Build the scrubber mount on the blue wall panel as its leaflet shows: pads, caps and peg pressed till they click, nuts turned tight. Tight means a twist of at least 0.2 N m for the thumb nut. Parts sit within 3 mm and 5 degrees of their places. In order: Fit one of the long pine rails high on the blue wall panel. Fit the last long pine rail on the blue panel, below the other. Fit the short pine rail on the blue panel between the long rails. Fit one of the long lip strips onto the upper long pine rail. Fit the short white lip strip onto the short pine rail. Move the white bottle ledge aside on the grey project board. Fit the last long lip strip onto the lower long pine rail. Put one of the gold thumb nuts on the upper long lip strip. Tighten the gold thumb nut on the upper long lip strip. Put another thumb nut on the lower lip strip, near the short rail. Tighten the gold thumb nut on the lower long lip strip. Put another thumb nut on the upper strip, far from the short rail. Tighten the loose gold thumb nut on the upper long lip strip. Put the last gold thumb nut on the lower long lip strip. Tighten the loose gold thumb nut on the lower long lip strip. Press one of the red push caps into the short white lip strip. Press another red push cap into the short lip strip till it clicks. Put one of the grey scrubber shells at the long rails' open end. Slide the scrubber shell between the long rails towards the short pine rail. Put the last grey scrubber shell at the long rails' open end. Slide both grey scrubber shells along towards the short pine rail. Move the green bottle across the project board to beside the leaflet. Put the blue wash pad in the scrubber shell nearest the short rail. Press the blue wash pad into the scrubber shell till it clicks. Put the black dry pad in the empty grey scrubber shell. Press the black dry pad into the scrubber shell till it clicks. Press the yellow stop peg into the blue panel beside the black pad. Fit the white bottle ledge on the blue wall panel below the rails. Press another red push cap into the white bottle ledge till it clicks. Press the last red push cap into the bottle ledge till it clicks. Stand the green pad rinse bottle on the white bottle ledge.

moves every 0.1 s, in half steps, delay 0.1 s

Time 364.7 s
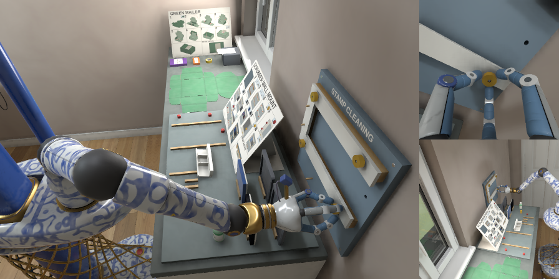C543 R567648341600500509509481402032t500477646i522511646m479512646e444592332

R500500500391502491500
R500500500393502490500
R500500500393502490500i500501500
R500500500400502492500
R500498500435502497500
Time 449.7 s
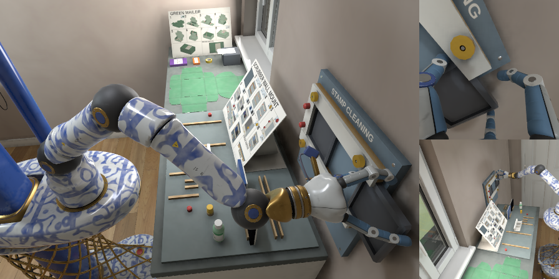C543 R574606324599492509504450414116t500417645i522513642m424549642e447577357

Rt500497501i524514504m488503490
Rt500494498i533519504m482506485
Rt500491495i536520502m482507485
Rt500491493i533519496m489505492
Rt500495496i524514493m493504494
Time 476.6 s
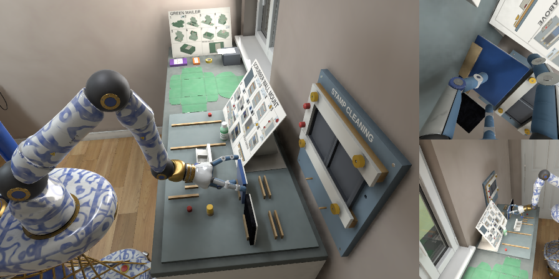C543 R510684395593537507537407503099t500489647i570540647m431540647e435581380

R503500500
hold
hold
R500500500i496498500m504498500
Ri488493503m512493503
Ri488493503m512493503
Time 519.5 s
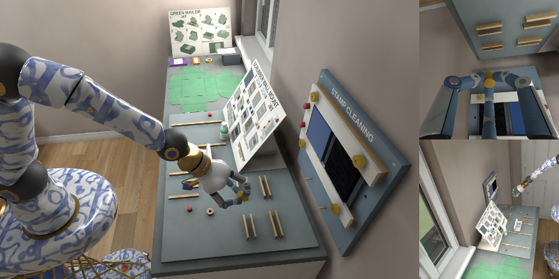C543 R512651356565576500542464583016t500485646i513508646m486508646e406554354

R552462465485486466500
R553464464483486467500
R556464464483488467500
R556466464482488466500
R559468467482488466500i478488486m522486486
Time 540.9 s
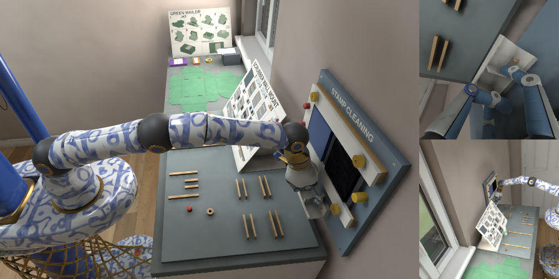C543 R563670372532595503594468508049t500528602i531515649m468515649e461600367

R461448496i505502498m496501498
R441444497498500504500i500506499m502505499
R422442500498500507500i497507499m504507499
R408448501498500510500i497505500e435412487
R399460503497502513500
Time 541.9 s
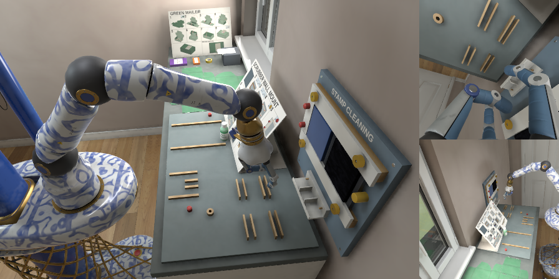C543 R524652372519598497598481509055t500528602i534519647m466519647e434565366

R400526510494502528500
R402534510497502531500
R405544511497500534500
R410552510498500535500
R415562510501500536500e521516491
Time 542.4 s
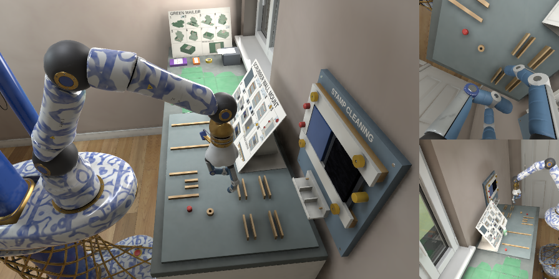C543 R494660375492599493599508509055t500528602i534519647m466519647e428560369

R422572510504502536500e536526484
R433580506504502536500
R448586506504502533500
R463588505504502527500
R473572502504502517500
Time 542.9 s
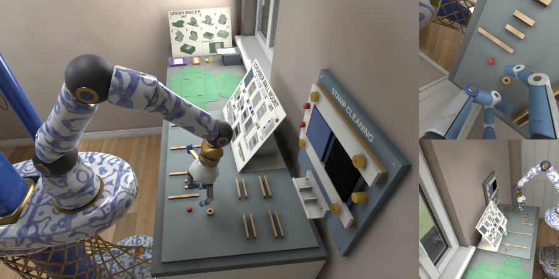C543 R475681377462593496592538508055t500528602i534519647m466519647e441570365

R482548500
R489524499
R497508500500500500500
hold
hold
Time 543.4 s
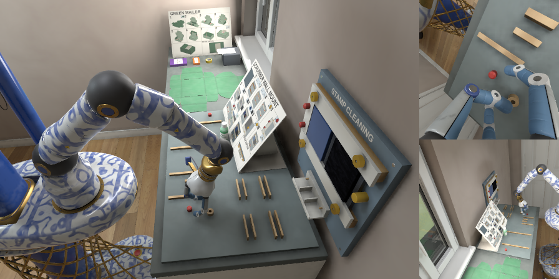C543 R472690378457590497590543508055t500528602i534519647m466519647e444573364

Ri492496499m507496500
Ri493496500
Ri493496500
Ri493496500m507496500
Ri493496500m507496500
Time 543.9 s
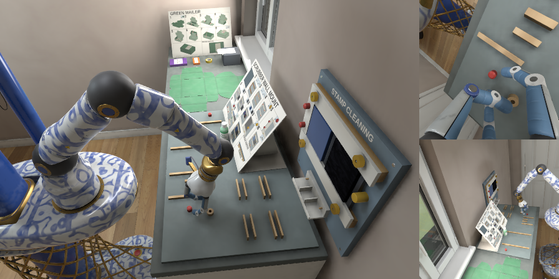C543 R472690378457590497590543508046t500528602i528516647m472516647e444574364

Ri495497500m506497500
hold
hold
hold
R494510499
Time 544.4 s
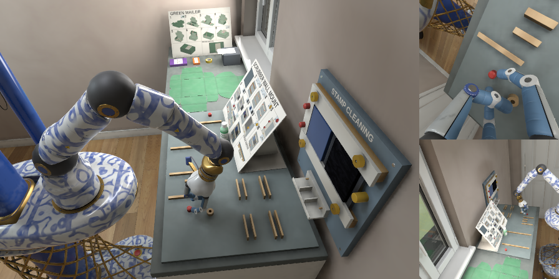C543 R472690378457590497590543508036t500528602i521512647m479512647e444574364

R490520498
R487522497
R490518498
R492514499
R494512499
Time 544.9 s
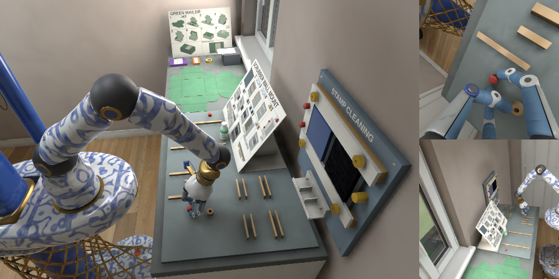C543 R469694377457590497590543508035t500528602i521512647m479512647e445575364

R497508500
hold
hold
Ri500501500
Ri495498501m505498501
hold
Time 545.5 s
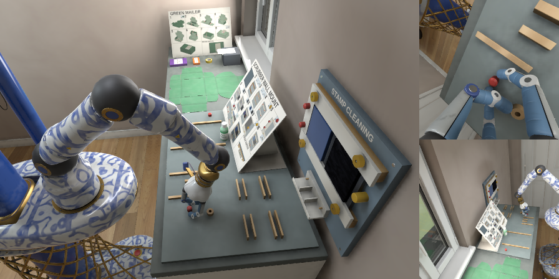C543 R469695377457590497590543508035t500528602i521512647m479512647e446575364

hold
Ri499500501m501500501
Ri499500500m501500500
hold
hold
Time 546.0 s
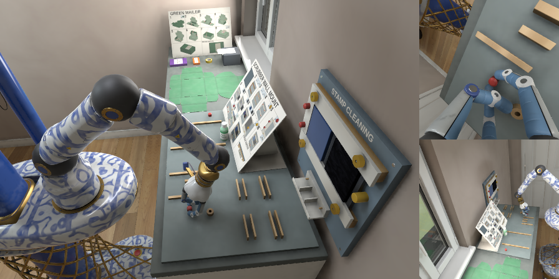C543 R469695377457590497590543508029t500528602i517510648m483510648e446575364

hold
Rm499500500
Ri501500500
hold
Rm501500500
Ri500499500m502499500
R500496500i498499500
R500480500500502497500m502499500
R503460500502502490500
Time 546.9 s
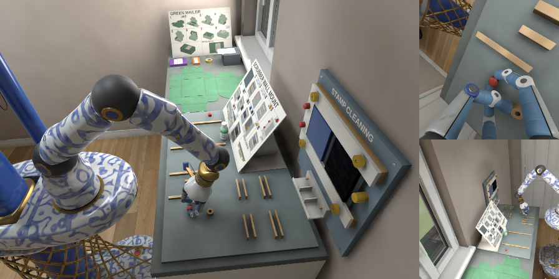C543 R469694377458591497590542508028t500528602i517509648m484509648e445574364

R514446501505502481500i498499500m502499500
R527440501508502472500i497499500
R541444503509502467500
R549452503509502464500i497499500m502499500
R558460504509502464500
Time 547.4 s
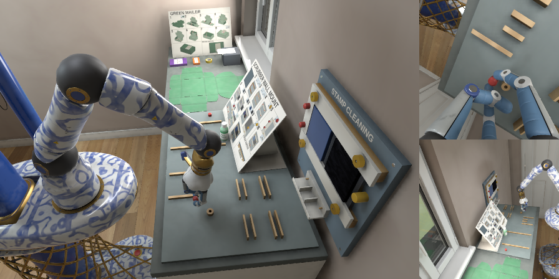C543 R478680378482598504598517508027t500528602i516508649m484509648e431562364

R562466506508502462500m503500500
R566470505507502461500
R566474505507502461500
R569478505505502462500
R570482507505502462500
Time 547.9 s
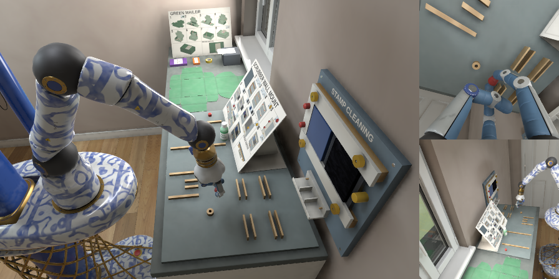C543 R495673379513599509599486506026t500528602i516508649m484509649e425558364

R572486508504502461500
R573488507504502461500
R575490506504500461500
R578494506501500460500
R579496508501502460500
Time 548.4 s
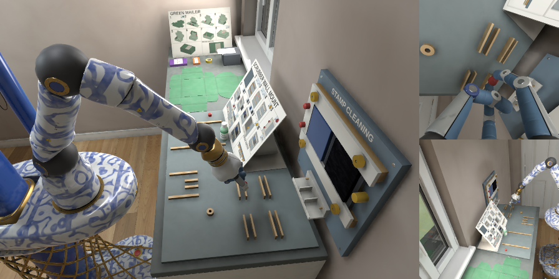C543 R517669381549587512587451504026t500528602i516508649m484509649e427560364

R579498510501502460500
R579502508500502459500
R582504508498502460500
R584508508498502460500
R584514508498502460500e560550541
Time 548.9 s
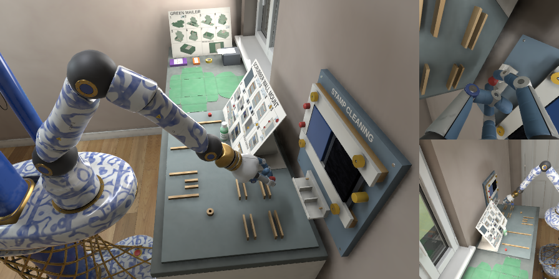C543 R538669383573567510568426503026t500528602i516508649m484509649e436565369

R583520507497502461500e564560540
R580524509496502464500e562568532
R565526506498502473500
R545524504499502483500
R524514504
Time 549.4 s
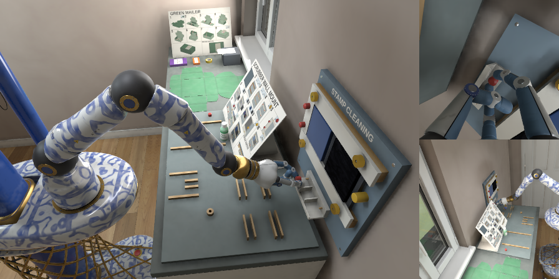C543 R558673384589544508544410504026t500528602i516508649m484509649e451580377

hold
R500502500
hold
hold
hold
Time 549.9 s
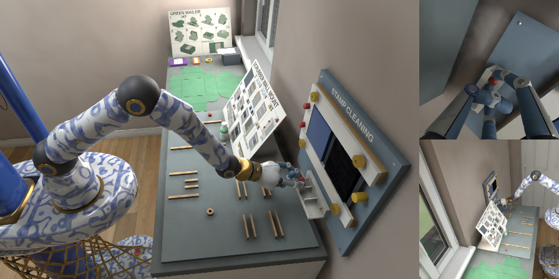C543 R560675385590543508542410504026t500528602i516508649m485509649e453583378

R506496501500504503500
R511492501498506504500
R511494501
R510498500
R507500499
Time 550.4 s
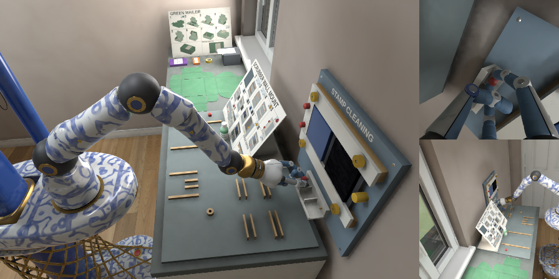C543 R562674384590544505544410504026t500528602i516508649m485509649e453583380

hold
hold
R500498500
hold
R506498501
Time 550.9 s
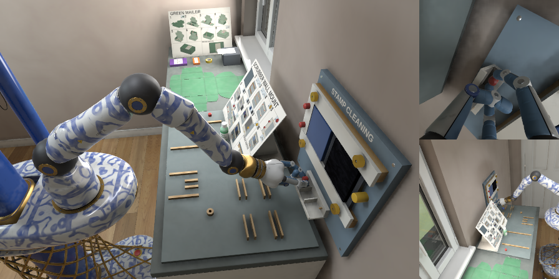C543 R563674385590544505544410504026t500528602i516508649m485509649e453583380

R508500501
hold
hold
hold
hold
Ri506503500m494503500
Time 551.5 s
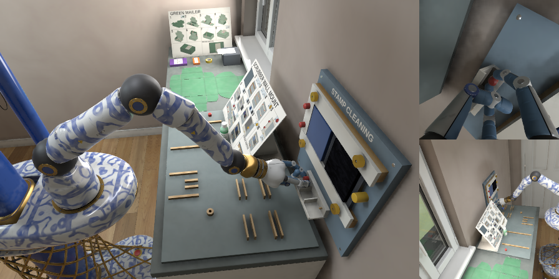C543 R563674385590544505544410504026t500528602i516508649m485509649e454584380

Ri505503499m495503499
hold
Ri504502500m496503500
Ri502501501m498501501
Ri500500501m500500501
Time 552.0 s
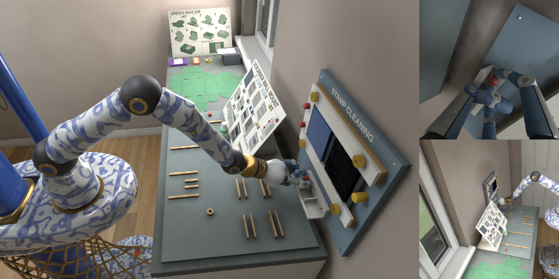C543 R564674385590544505544410504034t500528602i521511648m480512648e454584380

Ri499500501
Ri498500501m502499501
Ri498500501m503498501
Ri498500501m501499501
Ri499501501
Ri501502501m498502500
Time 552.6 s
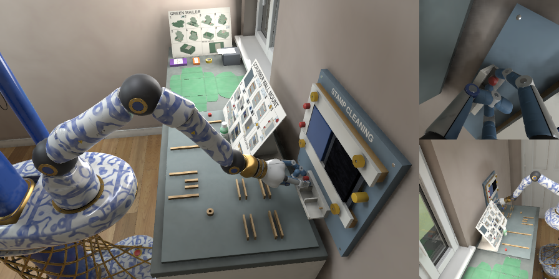C543 R563674385590544505544410504031t500528602i519509650m481510650e454584380

Ri502503500m497503499
R494500499i504504499m498502499
R486498499
R480496498502498499500i503502499
R480496498500496497500i501501498m499500498
Rm498501498
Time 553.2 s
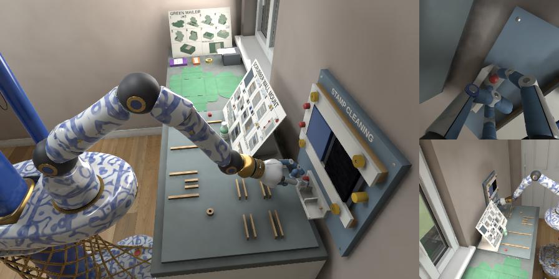C543 R561673385590544506544410504036t500528602i523513649m479512649e453582379

R497498500
hold
hold
Ri495497500m505497500
Ri495497501m505497501
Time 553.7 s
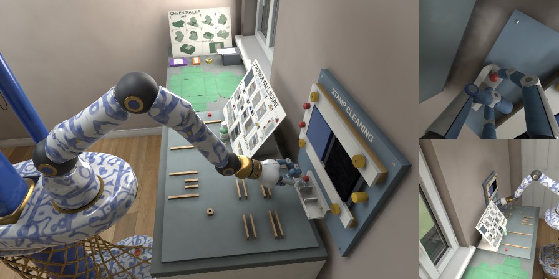C543 R560673385590543507543410504038t500528602i523513647m477513647e452582378

Ri495497501m505497501
Ri495497501m505497501
Ri494497500m505497500
Ri494496499m506496499
Ri493496498m507496498
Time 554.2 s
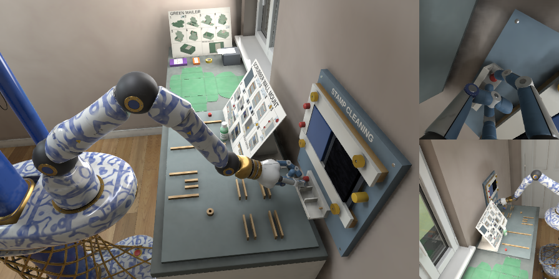C543 R560673384590543507543410504027t500528602i516509648m484509648e452582378

Ri492495498m507496498
Ri493496498m507496498
hold
hold
hold
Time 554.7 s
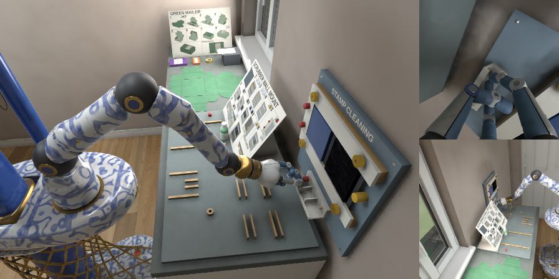C543 R560673384590543507543410504013t500528602i507503646m493504646e452582378

R507500499502500499500t500500497
R513500500t500499498
R516500500t500499497
R514498501
R517500502t500500499i497503499m503502499
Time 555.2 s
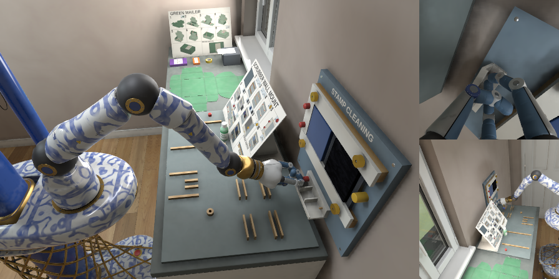C543 R561673384590543507542410504011t500527600i507501645m493502645e453583378

R518502503i496505500m504504500
Rt500501501i495507500m505507501
hold
Rt500501502i497505501
hold
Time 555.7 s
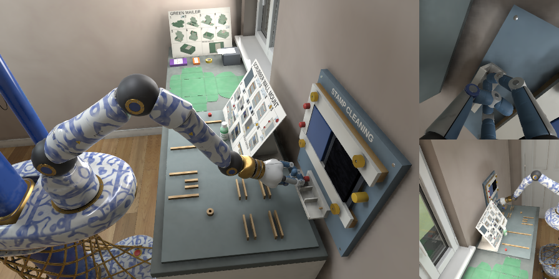C543 R562672384590543507543410503011t500528600i506500644m494500644e453583378

R514502501
R498496501
R482490500
R472486500504500505500t500499498m500502500
R467486498508502509500
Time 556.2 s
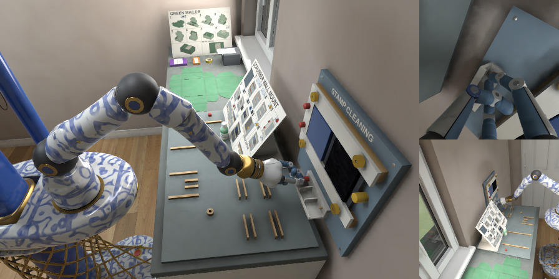C543 R560672384590543507543410504013t500528601i507504647m495505647e452581378

R472488497511506517500t500499499
R474490500513508523500t500500501
R473486504517510527500
R465484508519512529500t500501502
R461482512518512532500t500500501
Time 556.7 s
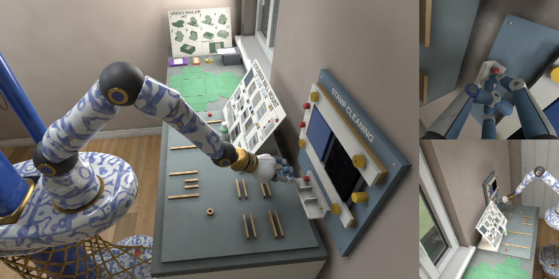C543 R552669385583556507556418491013t500528600i506505646m493504646e445573376

R457482517517512533500t500499498
R455484524517514533500t500499498
R453484534517514533500t500499498
R453484544515516534500
R452484552515516534500
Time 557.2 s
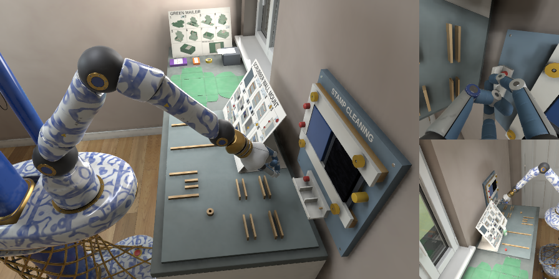C543 R539664391563577509575442469013t500527599i506505646m493504646e435564380

R450484562515516534500
R449486570515514534500t500501501
R450488580514514533500t500501502
R450490590514516533500t500501502
R454494598513516531500
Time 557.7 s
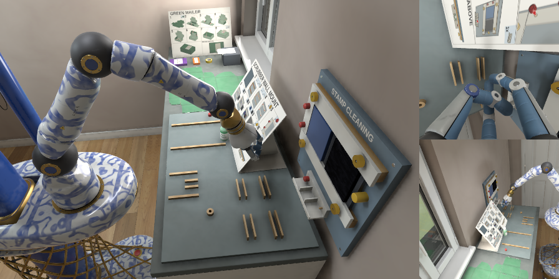C543 R525661410540591513583471452013t500528600i506505646m493504646e431562389

R456498601513514531500t500499498
R457500602511512530500t500499498
R460500603512512527500t500499498
R462504604510510525500
R464506605509510524500
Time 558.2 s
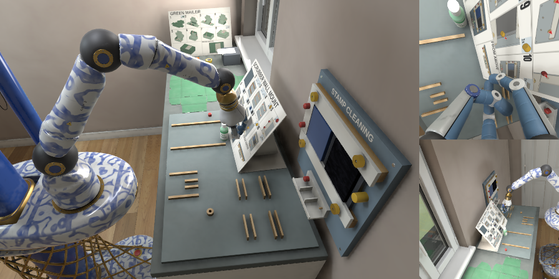C543 R513661437517597519580498440013t500527598i506505646m493504646e433566400

R466510603508510522500t500500501
R467512605509512521500t500501501
R469516604509510521500t500501502
R469518604508510519500t500501502
R470522602508510519500
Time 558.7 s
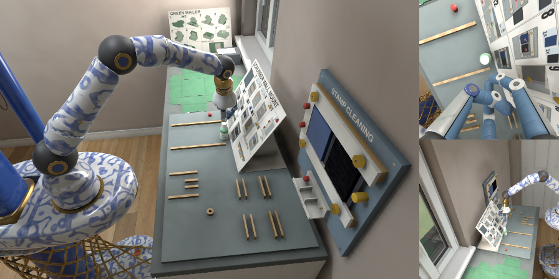C543 R504664462501597525573516433013t500528599i506505646m493504646e437573409

R472526601508510519500t500499498
R472530601505510519500t500499498
R472536601505508519500t500499498
R472544598507508518500
R474552591507510518500
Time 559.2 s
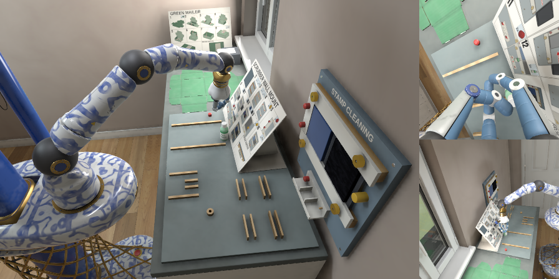C543 R496671489486595529563531428013t500527599i506505646m493504646e442589423

R475562580506510516500t500500501
R475570567504508515500
R481562547505504509500t500501502
R488546526504502505500t500501502
R493524511t500501501
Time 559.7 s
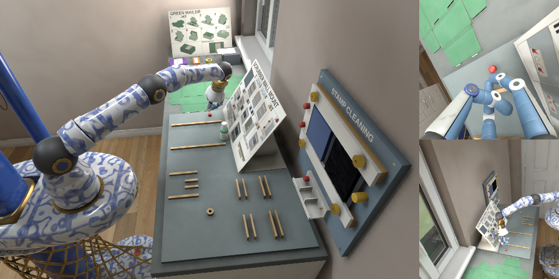C543 R489688509475591534552542426013t500527600i506505646m493504646e445616434

Rt500500498
Rt500499498
Rt500499498
hold
hold
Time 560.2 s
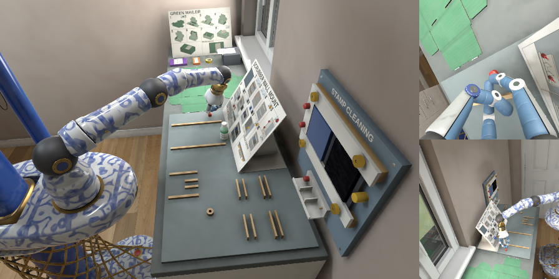C543 R488690510475590534552543426013t500527598i506505646m493504646e445616434

Rt500500501i505502500m495503500
hold
Rt500501502i505502500m495503500
Rt500501502i505502500m495503500
Ri505502499m495503499
Rt500499498i505503500m495504500
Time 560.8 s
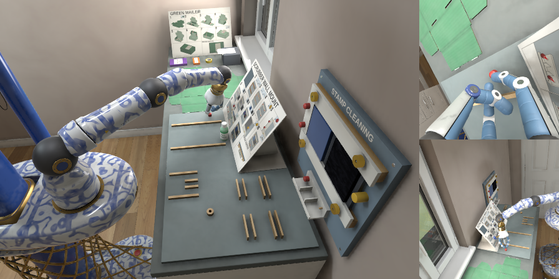C543 R488690510475591535552543426022t500528601i512507646m487507646e445616434

Rt500499498i506503500m494504500
Rt500499498i507504501m494504501
hold
Ri504502501
hold
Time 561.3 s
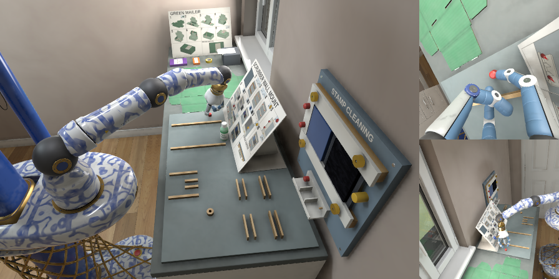C543 R488690510475591535552543426034t500527598i521512647m479512646e445616434

Rt500501501
R500502500t500501502
R498510504t500501502
R496520508500502500500t500501502
R495524509t500500502
R495518507
